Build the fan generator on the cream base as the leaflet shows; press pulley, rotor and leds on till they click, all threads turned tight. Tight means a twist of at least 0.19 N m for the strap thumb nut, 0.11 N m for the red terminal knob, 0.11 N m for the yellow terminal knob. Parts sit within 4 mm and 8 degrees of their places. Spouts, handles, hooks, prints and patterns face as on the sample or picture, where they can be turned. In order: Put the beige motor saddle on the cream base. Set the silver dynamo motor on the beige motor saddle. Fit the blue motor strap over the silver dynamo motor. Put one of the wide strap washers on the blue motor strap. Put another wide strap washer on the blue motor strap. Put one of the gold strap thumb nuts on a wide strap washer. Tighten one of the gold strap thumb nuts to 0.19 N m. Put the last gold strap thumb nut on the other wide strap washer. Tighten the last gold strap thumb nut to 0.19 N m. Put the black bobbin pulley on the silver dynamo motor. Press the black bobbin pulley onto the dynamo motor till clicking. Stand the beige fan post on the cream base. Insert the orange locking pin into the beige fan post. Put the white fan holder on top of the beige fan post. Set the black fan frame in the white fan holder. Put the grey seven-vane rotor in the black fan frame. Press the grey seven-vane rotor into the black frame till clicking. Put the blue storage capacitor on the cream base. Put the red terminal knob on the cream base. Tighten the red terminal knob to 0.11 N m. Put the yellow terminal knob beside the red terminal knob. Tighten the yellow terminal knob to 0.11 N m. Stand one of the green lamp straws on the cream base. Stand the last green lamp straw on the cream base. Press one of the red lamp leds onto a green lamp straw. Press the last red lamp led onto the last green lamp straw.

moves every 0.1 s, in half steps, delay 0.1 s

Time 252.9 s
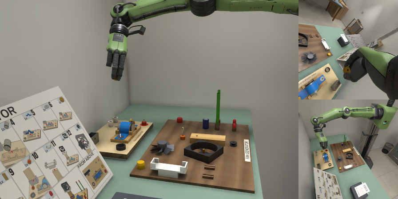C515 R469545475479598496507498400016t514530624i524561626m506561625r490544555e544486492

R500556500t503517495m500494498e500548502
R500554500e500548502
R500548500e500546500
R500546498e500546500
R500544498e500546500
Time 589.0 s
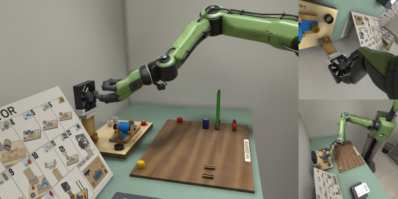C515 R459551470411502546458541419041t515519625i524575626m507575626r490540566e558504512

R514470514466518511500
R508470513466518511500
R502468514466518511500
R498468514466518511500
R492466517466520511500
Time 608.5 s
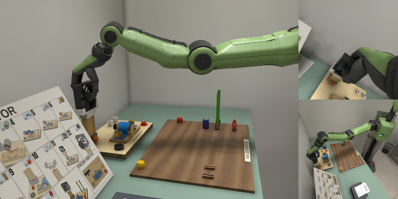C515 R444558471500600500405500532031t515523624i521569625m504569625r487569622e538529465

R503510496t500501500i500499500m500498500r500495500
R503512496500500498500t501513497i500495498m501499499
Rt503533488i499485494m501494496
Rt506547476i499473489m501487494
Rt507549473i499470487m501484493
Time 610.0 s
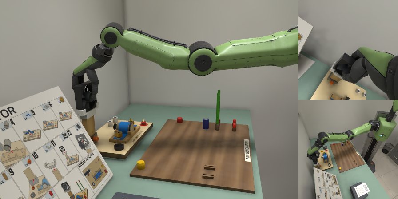C515 R444559470501600501405501532032t515524624i520571626m504571626r487564622e538530465

Rt500489500i499510500m500509500r500515500
Rt500484500i500514500m500514500r500516500
Rt500488500i501510500m500510500r500514500
Rr500509499
Ri501500500
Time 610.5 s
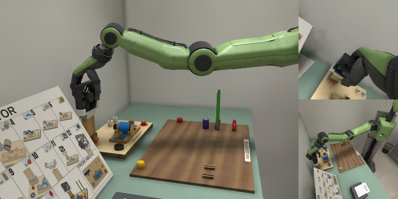C515 R444559470501600501405501533060t515510624i520585626m504585626r487583622e538530465

hold
Rt500498501i501501500m500501500r500502500
Ri500502500m500502500
Rt500499500i500502500
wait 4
R500492500e500492500
R500476500e500476500
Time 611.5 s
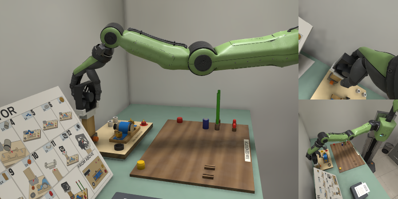C515 R444558470501600501405501532064t515508624i521586626m504586626r487586621e538529465

R500458500e500460500
R500450498e500452500
R500452498e500452500
R500462498e500458500
R500478500e500476500
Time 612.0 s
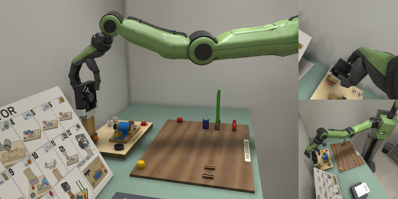C515 R444548470501600500405501532064t515508624i521586626m504586626r487586621e538518465

hold
R500500500
hold
hold
hold
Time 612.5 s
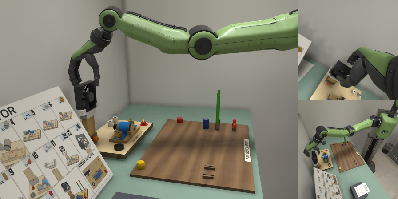C515 R444546470501600500405501532064t515508624i521586626m504586626r487586621e538517465

R502496500508496503500
R502496500515490508500
R504494501523486511500
R506492499526484514500
R511492495526482514500
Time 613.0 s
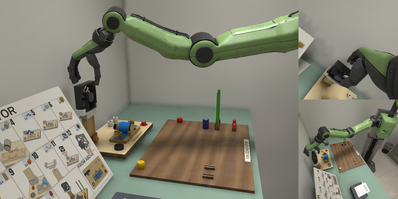C515 R444545471493599515403489523064t515508624i521586626m504586626r487586621e540526467

R511494493526482516500
R511494495526482516500
R509496495524482517500
R508496497522484517500
R508496497520484517500
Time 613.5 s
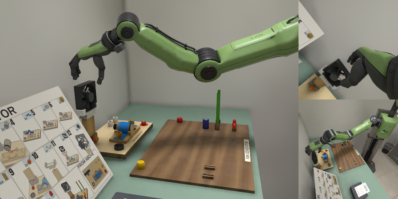C515 R446543471473590535404470502064t515508624i521586626m504586626r487586621e545538474

R506498497518486513500
R505498497513488510500
R503498496507494505500
R500500498502498502500
hold
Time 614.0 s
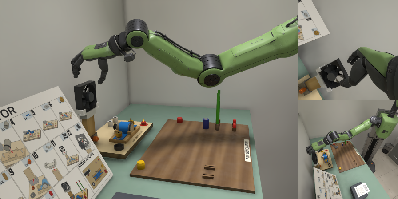C515 R447542470465585540407465493064t515508624i521586626m504586626r487586621e548542478

R500500500
hold
Rt500498500i501503500m500501500r500499500
Rt500492500i501509500m500506500r500484496
Rt500485500i502512500m501513500r501461479
Rt500483499i502516499m502517500r502458459
Rt500488498m502514499r504471455
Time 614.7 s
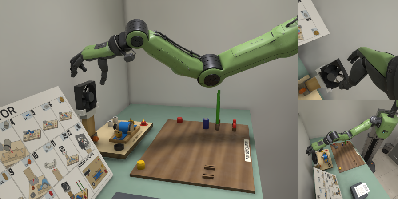C515 R447542470465585540407465493091t515493624i523600626m505599626r488549600e548542478

Rr502490469
hold
Rm500501500r500500494
Rr500501496
hold
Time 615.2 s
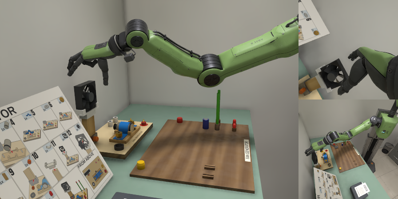C515 R447542470465585540407465493096t515488623i523605624m506607625r490540567e548542478

hold
R504498499507494505500t500514502i500488501m500491500
R506496497515488510500t500518502i500485501m500487500
R508496499520482515500t500516501i500486500m500488500
R508496499524480517500t500511500i500489500m500488500
R508498497526478518500t500511500i500488500m500488500
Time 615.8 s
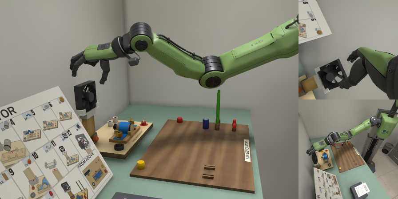C515 R448542470455577545411459481071t515505625i523590625m506594625r490540566e551545485

R508498497526476518500t500507500i500494500m500488500
R508498497526476516500t500505500i500495500m500495500
R508498497526476516500m500495500
R508498497526476514500t501511498i500493499m500495499r500500499
R508498499527476512500t500501500i500499500m500497500
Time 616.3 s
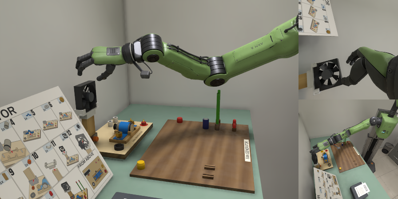C515 R449540470434557549425454452051t515514624i523579625m506581625r490540566e558545498

R508498499527476512500t501514498i500493499m500493499r500500499
R508498499529476510500t500495501i500502501m500501501r500500501
R508498499529476508500r500500501
R508498499529478506500
R510500499529478506500
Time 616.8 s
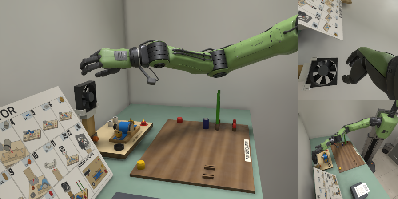C515 R450538470420538546442464427046t515517625i523578626m506578625r490540566e562538509

R510500499530478504500
R510498501532480502500
R508498503534480503500
R508498501534482501500
R508498501534484501500
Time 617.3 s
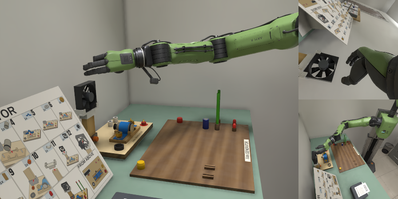C515 R452538470411522539458486410049t515515625i523578626m506579626r490540566e564524517

R508498501536486499500
R506498501536488499500
R504498501536490499500
R502498500536492499500
R502498498536494499500
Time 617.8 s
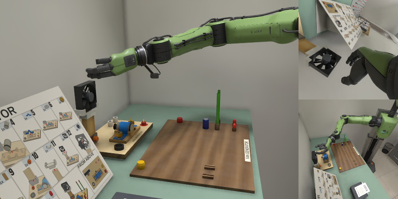C515 R453537470406511534468516407049t515515625i523578626m506579626r490540566e563508518

R501498496538494499500
R501498496538496499500
R499498496538498501500
R501498494536500503500
R501496494534502505500
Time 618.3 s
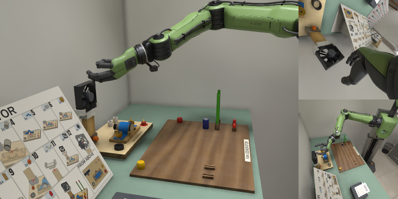C515 R453536469405498532471549418049t515515625i523578626m506579626r490540566e559493513

R501496494530502504500
R501496494524502503500
R501498496
R500500498504500501500
hold
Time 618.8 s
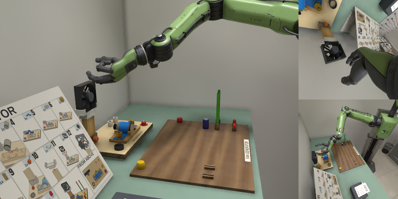C515 R454535468406490532469561427049t515515625i523578626m506579626r490540566e557488508

hold
R500504500
R500518500e500518500
R500534500e500536500
R500550500e498546498
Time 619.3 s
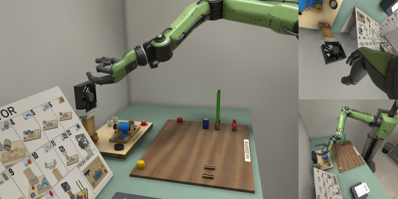C515 R454538468406490532469561427049t515515625i523578626m506579626r490540566e557491508

R498554500e499544496
R500552498e498546498
R500542498e502546502
R500526498e502534502
R500510500e500514502
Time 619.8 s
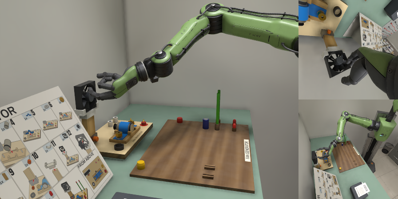C515 R454550468406490532469561427049t515515625i523578626m506579626r490540566e556503508

hold
hold
hold
hold
R494510501501500496500
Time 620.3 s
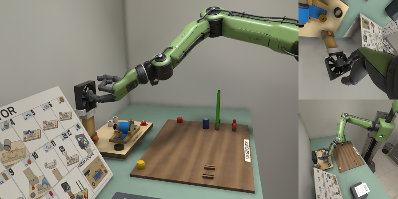C515 R454550468406490532469561427049t515515625i523578626m506579626r490540566e557503508

R490520501503500492500
R486528502503500490500
R486530502502500488500
R485526504501500490500
R487522504501502492500
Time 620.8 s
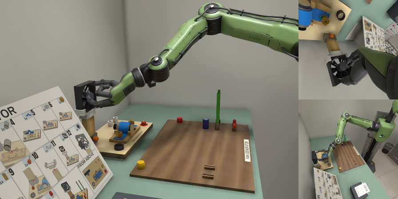C515 R451556468405496532473565428049t515515625i523578626m506579626r490540566e553499501

R490518503501502494500
R492514501503502496500
hold
R498502500500500498500
R500500500
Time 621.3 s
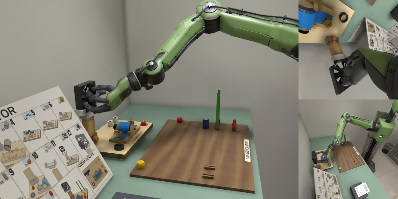C515 R448560469405499533475566430049t515515625i523578626m506579626r490540566e551498497

Rt500506500i500494500m500494500
hold
Rt500506500i500494500m500494500
Rt500505500i500494500m500494500
Rt500505500i500494500m500494500
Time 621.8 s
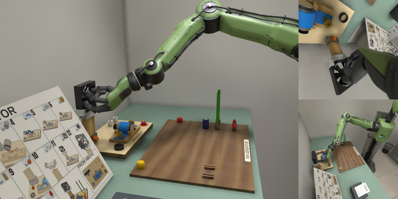C515 R448560469405499533475566429035t515521625i523571626m506572626r490540566e551498497

Rt500505500i500493500m500494500
Rt500505500i500493500m500494500
Rt500500499i500493500m500494500
Rt500503499i500497499m500499499
Rt500509498i500496498m500498498r500500498
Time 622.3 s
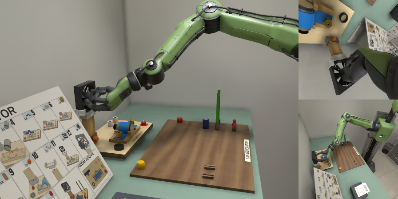C515 R448560469405499532475566429027t515523625i524564627m506564626r490540566e551498497

Rt500514497i500496498m500498498r500500497
Rt500512498
Ri499495499m500496499r500500497
Rr500500497
Rt501510498
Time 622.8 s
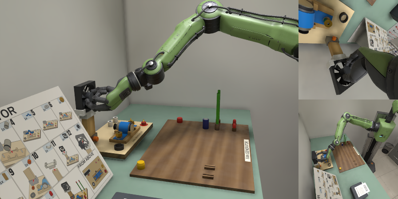C515 R448560469405499533475566429025t515525625i524565626m506566625r490540562e551498497

Ri499494498r500500497
hold
Rr500501497
R504500501500500500500
R506500499
R506500499r500501498
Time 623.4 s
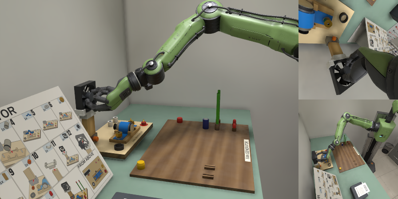C515 R449560469405499532475566429025t515525625i524565626m506566625r490541558e551499498

R506500499500500500500
hold
R504498499500500500500r500502499
hold
hold
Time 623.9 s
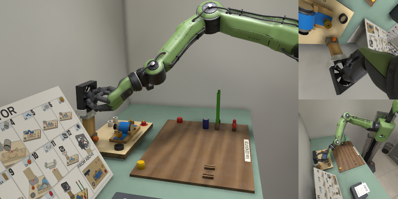C515 R450560469405499532475566429025t515525625i524565626m506566625r490544555e552499499

hold
hold
hold
R503498496
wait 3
R500500500
R498500502
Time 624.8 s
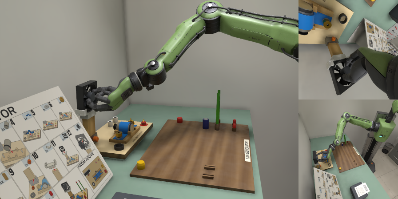C515 R450560469405499532475566429025t515525625i524565626m506566625r490544555e551499499

R496500501
R494500501
R494500501
R496500501500500500500
hold
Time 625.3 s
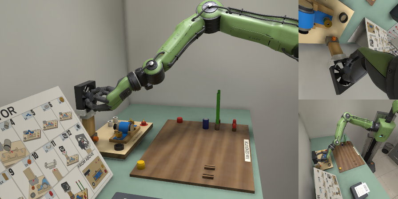C515 R448560469405499533475566429025t515525625i524565625m506565625r490544555e551498497

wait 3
R498500502500500500500
hold
hold
Rt502510498
hold
hold
Rt501505499i499497499m500498499
Rt499500500i500499500m500500501
Rt500498500i500502500m500502500
Rt500497500i500503500m500503500
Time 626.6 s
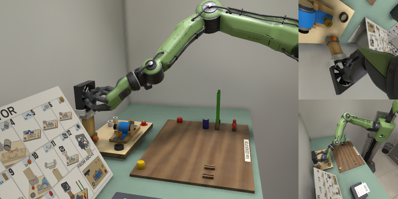C515 R448560469405500533475566429028t515523625i524566626m506567626r490544555e551498497

Rt500497500i500504500m500504500
Rt500493500i500509500m500508500r500499502
Rt500496500r500497506
Rr500497506
Rr500498507
Rr500499505
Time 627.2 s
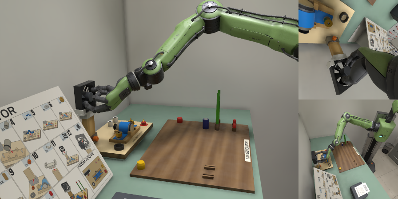C515 R448560469405500533475566429042t515518625i524575626m506575626r490541561e551498497

hold
Rr500500502
hold
hold
R528504488498498502500t500501500
R552508473494494501500
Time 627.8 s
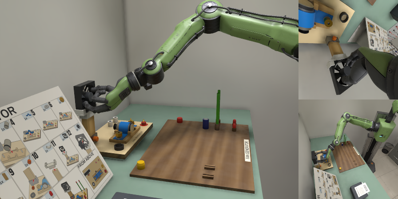C515 R450560468405499532475566429042t515518625i524576626m506575626r490540566e551499499

R553520457485490492500
R536530448478486481500
R528536443478484473500
R530538444478484469500
R536536448480484469500
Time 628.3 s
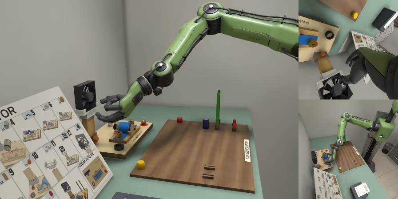C515 R461569454404523518497554416042t515518625i524576626m506575626r490540566e553499501

R541534451480486467500
R543534454483486465500
R547532454483488465500
R550532459485490464500
R554530461487490464500
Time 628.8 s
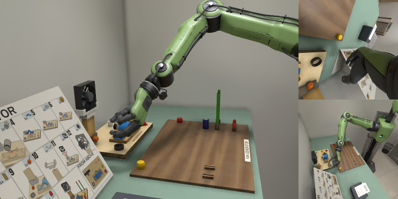C515 R472578442413550504519539410042t515518625i524576626m506575626r490540566e551497498

R556526463489490462500
R559524466489492460500
R561522470489494460500
R562520474491494460500
R564516479493494461500
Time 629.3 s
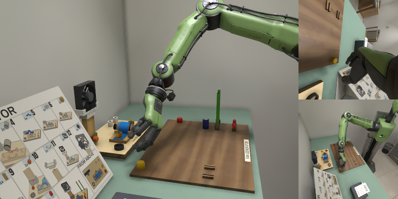C515 R490586433438578492536519409042t515518625i524576626m506575626r490540566e550495494

R565514481495494461500
R567512483498494459500
R569510485500496460500
R566506489502496460500
R566502493504496460500
